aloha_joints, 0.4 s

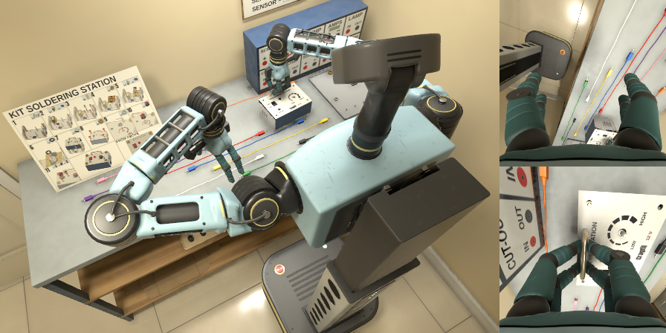R joints 82 17 -82 63 80 -91 -143, 574 -91 93, 1 -1 -100, -99 -15 0, 0, tips 19 -2 130, 19 6 132, -19 4 130, -19 -4 130. L joints 145 78 -124 143 -69 94 83, 298 245 216, 0 0 -100, 94 35 1, 112, tips 19 66 131, 19 -66 131, -19 -66 131, -19 66 131. Torso joints 662. Base. Camera -211 353 963, 51 -20 -84, -43 -90 -5
[2.527, 1.358, -2.170, 2.492, -1.199, 1.637, 1.442, 1.00, 0.019, 0.066, 0.131, 0.019, -0.066, 0.131, -0.019, -0.066, 0.131, -0.019, 0.066, 0.131, 1.423, 0.291, -1.434, 1.100, 1.393, -1.589, -2.494, 0.00, 0.019, -0.002, 0.130, 0.019, 0.006, 0.132, -0.019, 0.004, 0.130, -0.019, -0.004, 0.130, 0.662, 0.000, 0.000, 0.000]

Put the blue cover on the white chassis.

[2.523, 1.357, -2.173, 2.491, -1.204, 1.633, 1.441, 1.00, 0.019, 0.066, 0.131, 0.019, -0.066, 0.131, -0.019, -0.066, 0.131, -0.019, 0.066, 0.131, 1.412, 0.288, -1.467, 1.087, 1.400, -1.551, -2.499, 0.00, 0.019, 0.011, 0.122, 0.019, -0.019, 0.116, -0.019, -0.017, 0.117, -0.019, 0.016, 0.118, 0.663, 0.000, 0.000, 0.000]
